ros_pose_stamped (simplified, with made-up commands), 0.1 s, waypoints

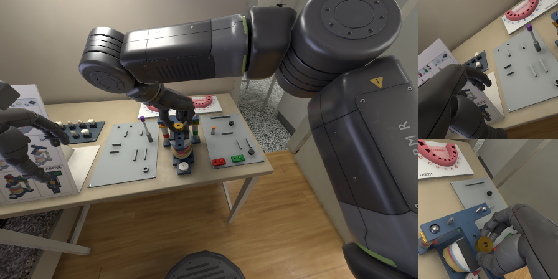R 502 2 971, 0 0 -100, 52 -86 0, 21, tips 15 28 124, 24 65 125, 6 64 125, -10 42 56, -22 41 52. L 393 249 1013, 1 0 -100, -99 -17 -1, 74, tips 15 -2 124, 24 -91 126, 7 -92 125, -10 -40 66, -21 -39 59. Base. Camera 171 -15 1247, 67 -16 -72, -20 -98 4
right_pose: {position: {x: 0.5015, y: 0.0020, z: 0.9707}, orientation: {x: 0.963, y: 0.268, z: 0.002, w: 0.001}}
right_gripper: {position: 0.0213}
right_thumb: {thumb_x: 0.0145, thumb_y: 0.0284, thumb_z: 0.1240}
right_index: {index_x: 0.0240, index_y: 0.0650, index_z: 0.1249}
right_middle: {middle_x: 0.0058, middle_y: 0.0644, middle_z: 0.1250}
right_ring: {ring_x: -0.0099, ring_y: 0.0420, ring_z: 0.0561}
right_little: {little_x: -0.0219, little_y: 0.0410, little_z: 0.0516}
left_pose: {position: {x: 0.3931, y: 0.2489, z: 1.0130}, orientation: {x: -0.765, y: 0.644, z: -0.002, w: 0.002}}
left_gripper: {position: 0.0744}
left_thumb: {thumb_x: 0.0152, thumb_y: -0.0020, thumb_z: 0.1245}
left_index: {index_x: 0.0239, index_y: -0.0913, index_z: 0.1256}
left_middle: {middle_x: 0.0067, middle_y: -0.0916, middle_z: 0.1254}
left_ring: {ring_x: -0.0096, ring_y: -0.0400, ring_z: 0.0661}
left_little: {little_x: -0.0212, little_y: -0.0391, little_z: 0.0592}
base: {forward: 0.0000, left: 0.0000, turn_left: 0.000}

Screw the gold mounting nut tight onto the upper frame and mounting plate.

right_pose: {position: {x: 0.5015, y: 0.0020, z: 0.9707}, orientation: {x: 0.988, y: 0.153, z: -0.002, w: -0.001}}
right_gripper: {position: 0.0070}
right_thumb: {thumb_x: 0.0163, thumb_y: 0.0428, thumb_z: 0.1206}
right_index: {index_x: 0.0227, index_y: 0.0571, index_z: 0.1226}
right_middle: {middle_x: 0.0057, middle_y: 0.0577, middle_z: 0.1223}
right_ring: {ring_x: -0.0099, ring_y: 0.0422, ring_z: 0.0556}
right_little: {little_x: -0.0208, little_y: 0.0395, little_z: 0.0534}
left_pose: {position: {x: 0.3938, y: 0.2482, z: 1.0127}, orientation: {x: -0.767, y: 0.642, z: -0.001, w: 0.002}}
left_gripper: {position: 0.0747}
left_thumb: {thumb_x: 0.0152, thumb_y: -0.0016, thumb_z: 0.1245}
left_index: {index_x: 0.0239, index_y: -0.0914, index_z: 0.1255}
left_middle: {middle_x: 0.0067, middle_y: -0.0918, middle_z: 0.1254}
left_ring: {ring_x: -0.0099, ring_y: -0.0401, ring_z: 0.0653}
left_little: {little_x: -0.0210, little_y: -0.0391, little_z: 0.0592}
base: {forward: -0.0001, left: 0.0004, turn_left: -0.001}
